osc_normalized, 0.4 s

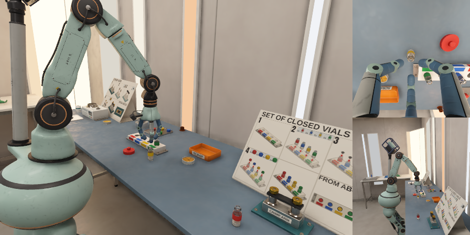R 323 -135 108, 0 1 -100, 58 81 1, 37, tips 0 -27 146, 23 13 146, -23 13 146. Base. Camera -341 -869 491, 72 63 -28, 66 -75 2

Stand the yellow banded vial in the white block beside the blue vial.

[-0.004, -0.011, -0.048, 0.000, 0.000, 0.000, 0.47, 0.000, 0.000, 0.000, 0.000, 0.000, 0.000, 0.000, 0.000, 0.000, 0.000, 0.000, 0.000]
